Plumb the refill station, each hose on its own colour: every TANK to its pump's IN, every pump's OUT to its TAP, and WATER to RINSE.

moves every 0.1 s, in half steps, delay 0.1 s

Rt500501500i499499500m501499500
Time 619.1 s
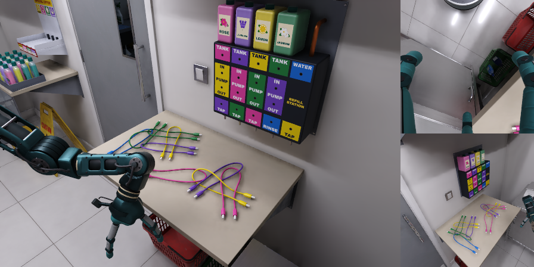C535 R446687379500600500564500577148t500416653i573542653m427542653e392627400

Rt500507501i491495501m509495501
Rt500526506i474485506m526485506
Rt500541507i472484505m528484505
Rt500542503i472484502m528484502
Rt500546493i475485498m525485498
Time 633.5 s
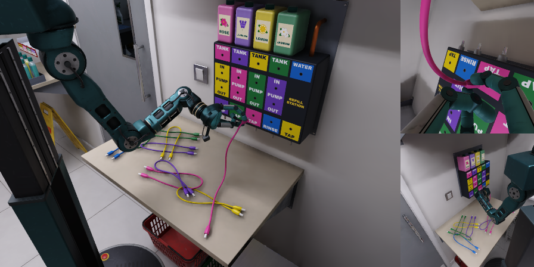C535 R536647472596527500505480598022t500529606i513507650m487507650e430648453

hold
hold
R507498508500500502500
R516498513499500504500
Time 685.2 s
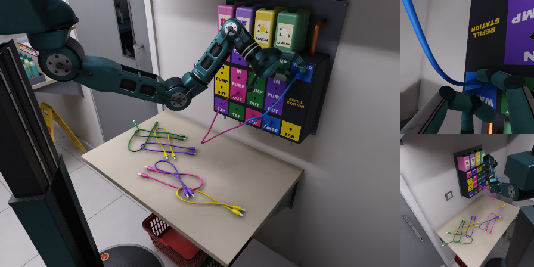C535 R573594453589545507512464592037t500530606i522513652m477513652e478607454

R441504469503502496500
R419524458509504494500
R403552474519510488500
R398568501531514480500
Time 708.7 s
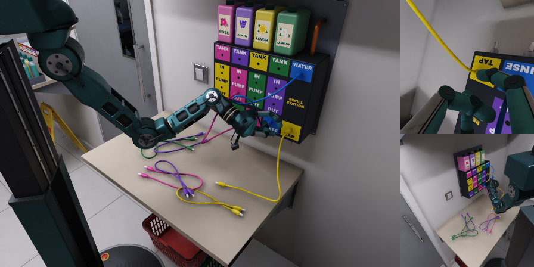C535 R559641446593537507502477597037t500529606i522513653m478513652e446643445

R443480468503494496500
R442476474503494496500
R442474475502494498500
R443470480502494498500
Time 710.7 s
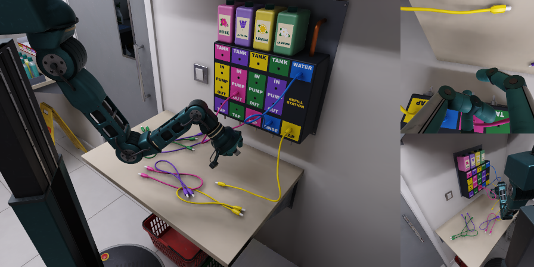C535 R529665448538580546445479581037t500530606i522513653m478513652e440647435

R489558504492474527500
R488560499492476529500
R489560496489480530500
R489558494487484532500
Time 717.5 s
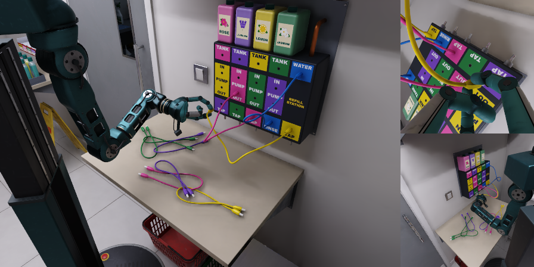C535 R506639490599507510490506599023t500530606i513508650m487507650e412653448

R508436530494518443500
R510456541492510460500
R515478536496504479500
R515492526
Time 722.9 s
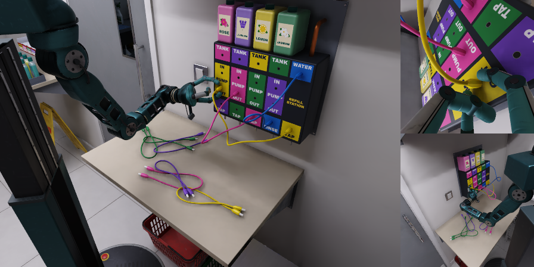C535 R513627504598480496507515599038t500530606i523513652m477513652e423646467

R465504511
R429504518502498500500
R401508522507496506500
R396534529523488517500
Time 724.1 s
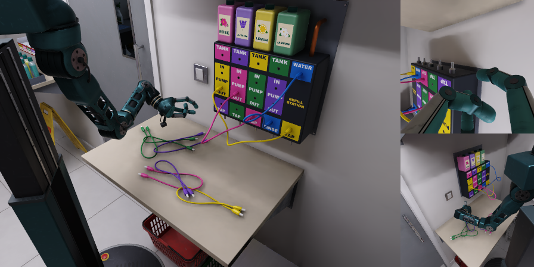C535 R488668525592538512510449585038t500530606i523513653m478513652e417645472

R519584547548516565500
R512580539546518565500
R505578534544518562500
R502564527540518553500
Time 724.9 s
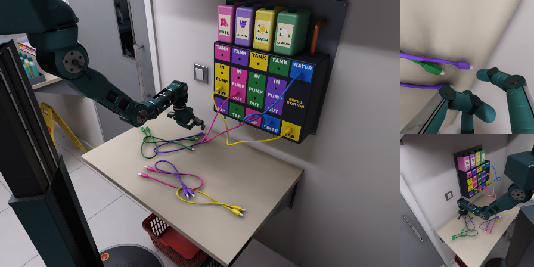C535 R491696538551581528569441543038t500530606i523513653m478513652e435637477

R500502502
R500502500500500500500
R500500500
R500500500
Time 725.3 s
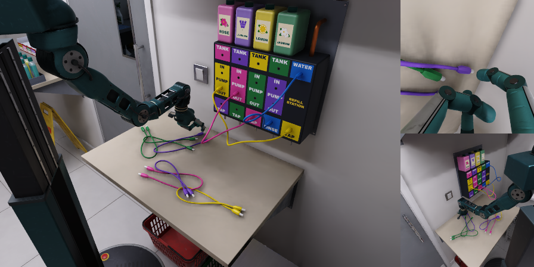C535 R491697539550582529570442542038t500529606i523513653m478513652e435637477

R498510500500502500500
R496522501500504500500
R496528501502504500500
R498528502
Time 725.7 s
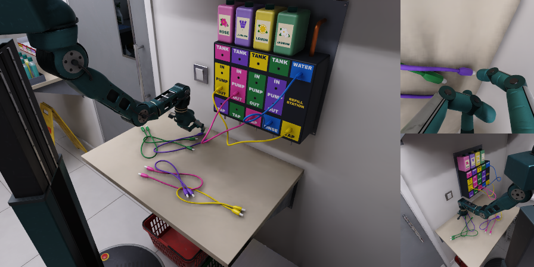C535 R491700539550582528571442540038t500530606i523513653m478513652e435637477

R498528500500502500500
R498524500
R498518500
R500512500
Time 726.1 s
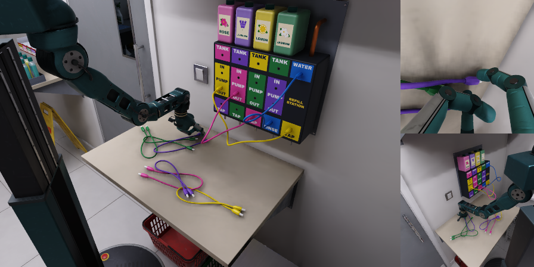C535 R490705539551582528572442539038t500529606i523513653m478513652e435637477

R500506500
hold
hold
R500500500
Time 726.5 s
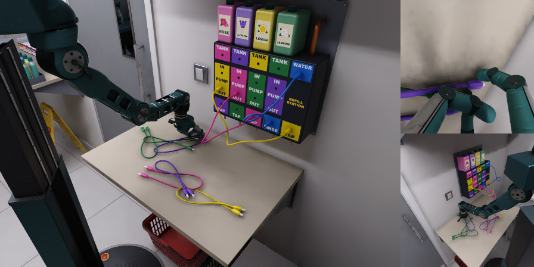C535 R490706539551582528572442539038t500530606i523513653m478513652e435636478

Ri491495500m509495500
Ri484491495m520489493
Ri486492499m523487486
Ri477487485m523487485
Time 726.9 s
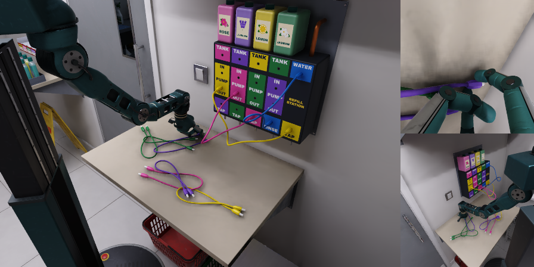C535 R490706539551581528571442539024t500530606i515509652m487507650e435636478

Ri477487485m522488484
Rm521488483
hold
hold
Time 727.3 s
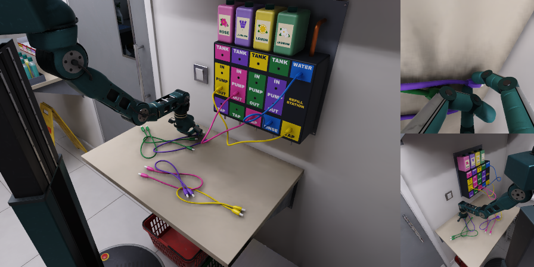C535 R490706539551581528571442539023t500529606i515508652m489506649e435636478

hold
hold
R500488500500500500500
R502468498500498498500
R504438493509494488500
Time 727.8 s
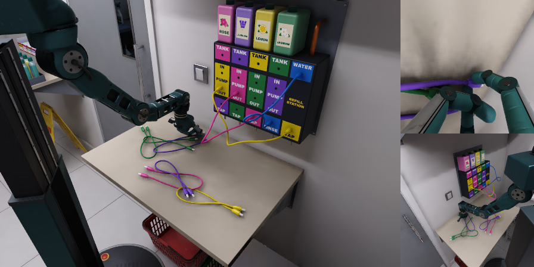C535 R490704539551581529571442539023t500530606i515508652m489506649e434637477

R502418480514492474500
R495420454516498454500
R489430434516506436500
R481434426516514424500
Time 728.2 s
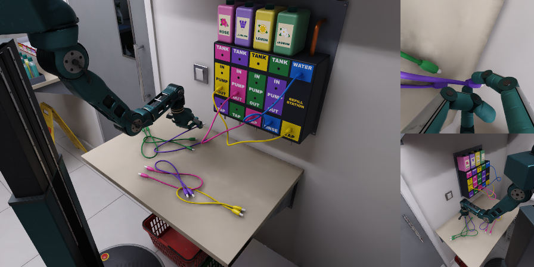C535 R491689533566565537555424535023t500529606i515508652m489506649e422648462

R475426435517518420500
R464410449523516421500
R453396463529508422500
R443384480529498429500
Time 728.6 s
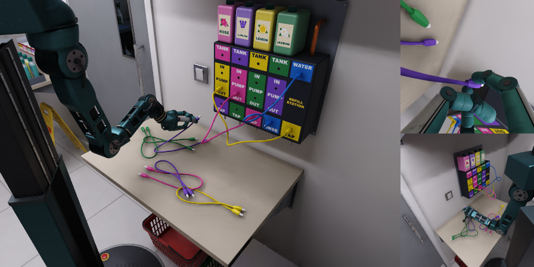C535 R486671521593516534510402519023t500530606i515508652m489506649e407654443

R436378493528492436500
R439374499522488445500
R449370501514490454500
R473364501501500467500
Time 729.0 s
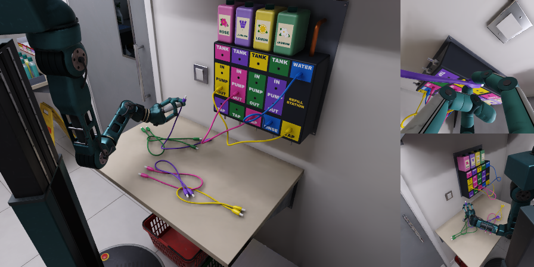C535 R473645519588472538469405502023t500529606i515508652m489506649e403655434

R497360493492510480500
R525364477482518498500
R543370460475522511500
R548374457475530511500
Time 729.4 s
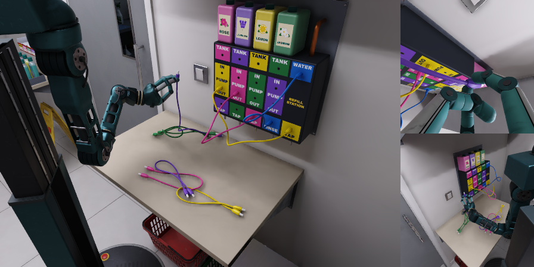C535 R474617516588467534461409512023t500530606i515508652m489506649e406654446

R542372464479540504500
R528370475482550496500
R514372482483554492500
R496386489488550491500
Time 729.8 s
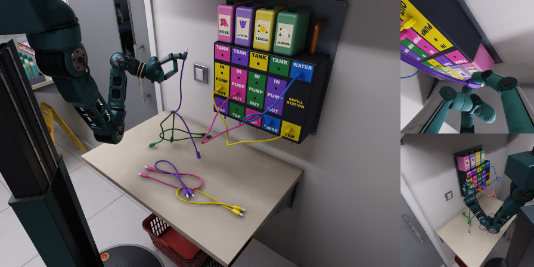C535 R482591508595472512470411535023t500530606i515508652m489506649e413644475

R486406489491540492500
R484436490495528495500
R489460492496518497500
R495482495498508498500
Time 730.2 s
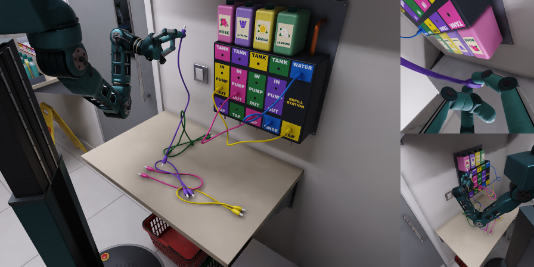C535 R480574505594469489477415547023t500529606i515508652m489506649e415634490

hold
hold
hold
hold
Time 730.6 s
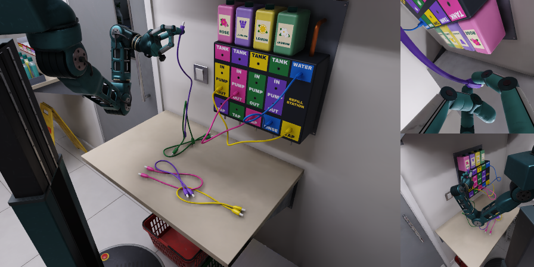C535 R479572505594468487478415548023t500530606i515508652m489506649e415634490

hold
hold
hold
hold
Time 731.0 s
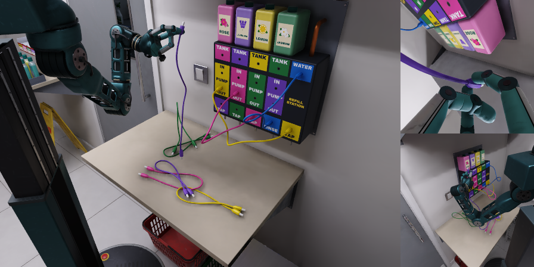C535 R479572505594468487477415548023t500529606i515508652m489506649e415634490

hold
hold
hold
hold
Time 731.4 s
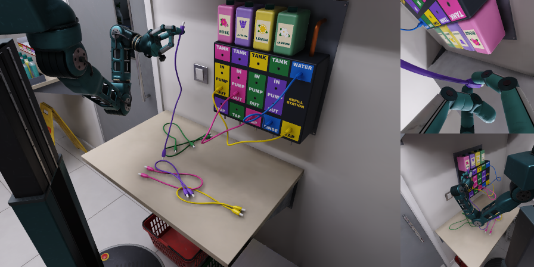C535 R479572505594468487477415548023t500530606i515508652m489506649e415634490

hold
hold
hold
hold
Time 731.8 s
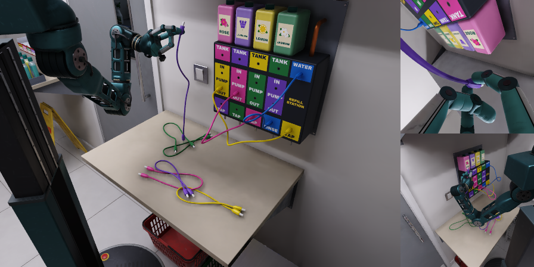C535 R479572505594468487477415548023t500530606i515508652m489506649e415634490

hold
hold
hold
hold
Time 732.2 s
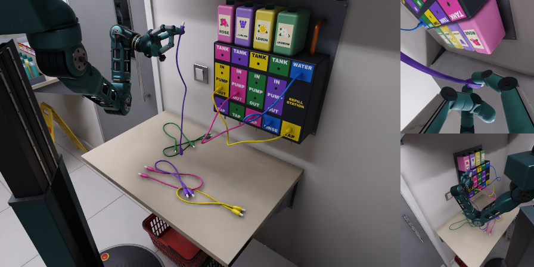C535 R479572505594468487477415548023t500529606i515508652m489506649e415634490

hold
hold
hold
hold
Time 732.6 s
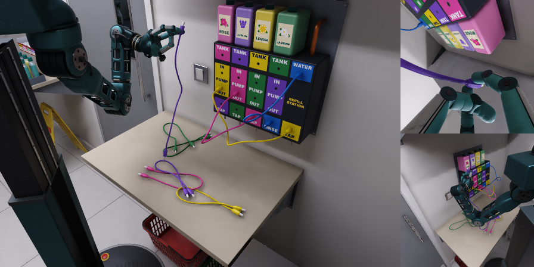C535 R479572505594468487477415548023t500530606i515508652m489506649e415634490

hold
hold
hold
hold
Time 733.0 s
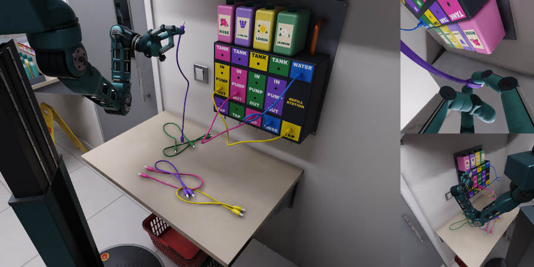C535 R479572505594468487477415548023t500529606i515508652m489506649e415634490

hold
hold
hold
hold
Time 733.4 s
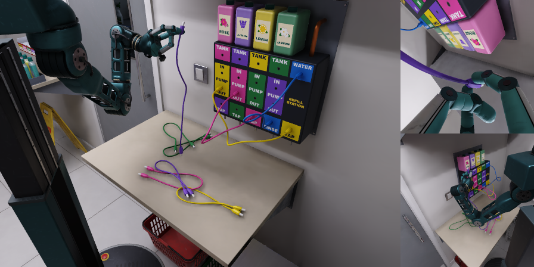C535 R479572505594468487477415548023t500530606i515508652m489506649e415634490

hold
hold
hold
hold
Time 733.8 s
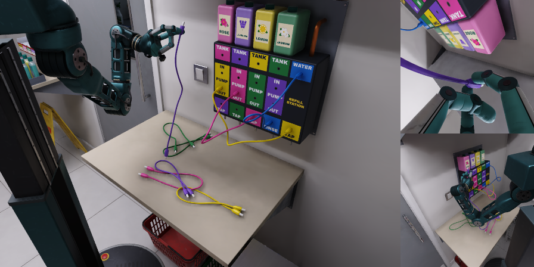C535 R479572505594468487477415548023t500530606i515508652m489506649e415634490

hold
hold
hold
hold
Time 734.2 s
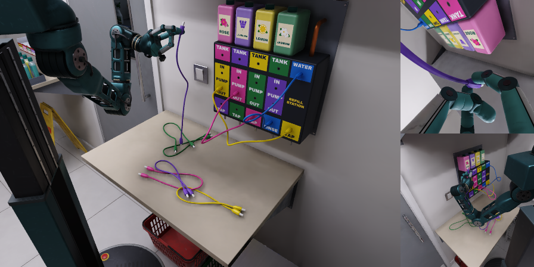C535 R479572505594468487477415548023t500529606i515508652m489506649e415634490

hold
hold
hold
hold
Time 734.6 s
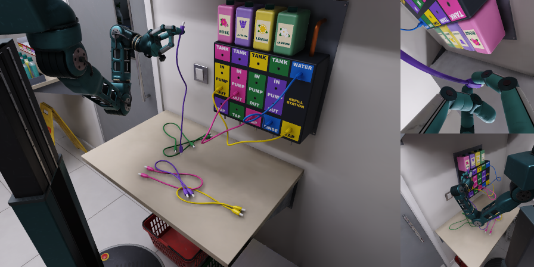C535 R479572505594468487477415548023t500530606i515508652m489506649e415634490

hold
hold
hold
hold
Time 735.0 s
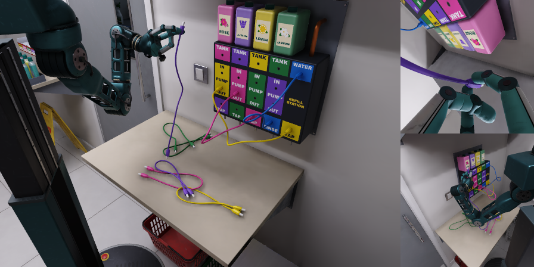C535 R479572505594468487477415548023t500529606i515508652m489506649e415634490

hold
hold
hold
hold
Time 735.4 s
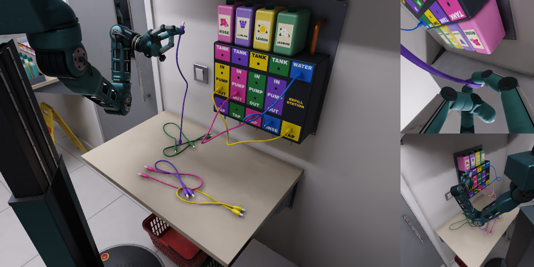C535 R479572505594468487477415548023t500530606i515508652m489506649e415634490

hold
hold
hold
hold
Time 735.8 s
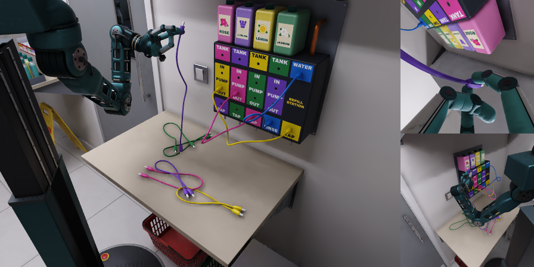C535 R479572505594468487477415548023t500530606i515508652m489506649e415634490

hold
hold
hold
hold
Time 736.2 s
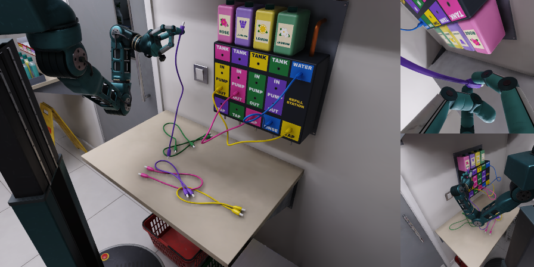C535 R479572505594468487477415548023t500529606i515508652m489506649e415634490

hold
hold
hold
hold
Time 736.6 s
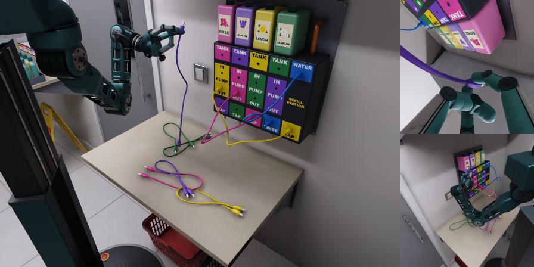C535 R479572505594468487477415548023t500530606i515508652m489506649e415634490

hold
hold
hold
hold
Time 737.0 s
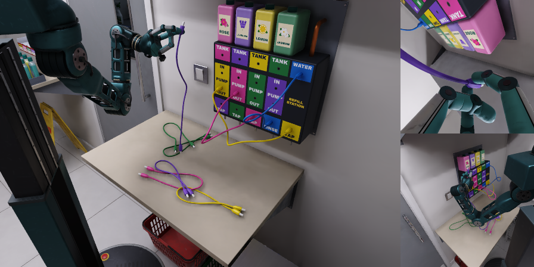C535 R479572505594468487477415548023t500529606i515508652m489506649e415634490

hold
hold
hold
hold
